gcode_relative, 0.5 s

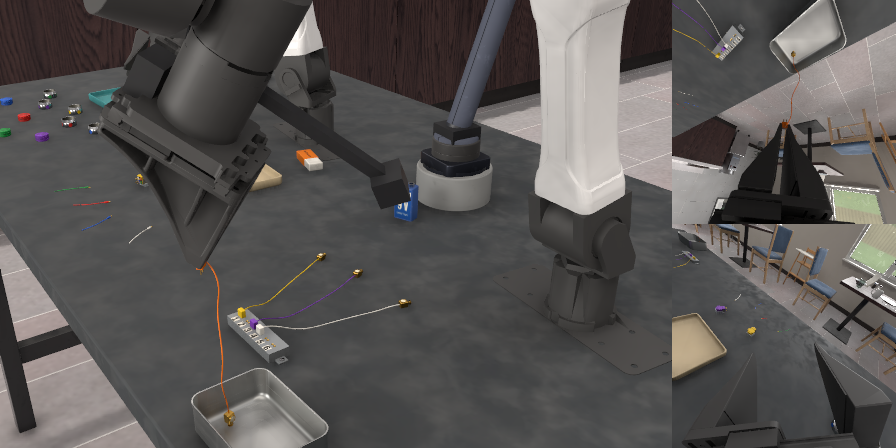R 300 -369 119, 73 60 -33, 67 -55 50, 75. L 440 293 166, 38 -34 -86, 64 77 -2, 7. Camera 575 760 417, -42 -80 -44, -88 47 -1

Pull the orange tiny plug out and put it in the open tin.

T2 G91 G1 X-6.1 Y13.7 Z-83.7 A-0.1 B-0.2 C0.0 S0.0
